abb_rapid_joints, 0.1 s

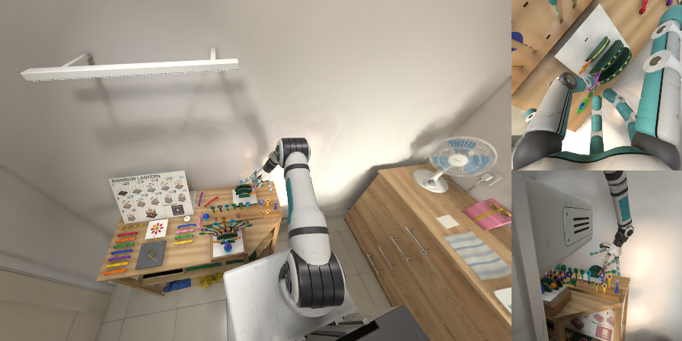R joints 17 70 71 39 47 -28, 691 -68 123, 11 45 -89, 95 -30 -3, 22, tips 0 -19 147, 109 -35 133, 11 15 147, -11 16 147, -111 -36 131. Torso joints 873. Base. Camera 19 160 1038, 63 -22 -74, -32 -95 0
MoveAbsJ [16.7,70.5,71.2,39.2,46.9,-28.2], vmax, fine, tool0;
g_MoveTo 22.1;
Set_thumb [0.0,-18.8,146.7];
Set_index [108.9,-35.3,132.8];
Set_middle [11.5,15.3,146.5];
Set_ring [-11.2,15.7,146.5];
Set_little [-111.0,-35.8,131.0];
Set_torso [872.5];
Set_base [0.0,0.0,0.0];

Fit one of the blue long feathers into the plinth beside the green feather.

MoveAbsJ [16.0,62.6,78.8,31.1,43.8,-22.7], vmax, fine, tool0;
g_MoveTo 22.3;
Set_thumb [0.0,-18.7,146.0];
Set_index [112.7,-36.5,129.0];
Set_middle [11.5,15.1,146.6];
Set_ring [-11.1,15.6,146.5];
Set_little [-113.0,-36.4,129.0];
Set_base [0.1,-0.1,0.0];
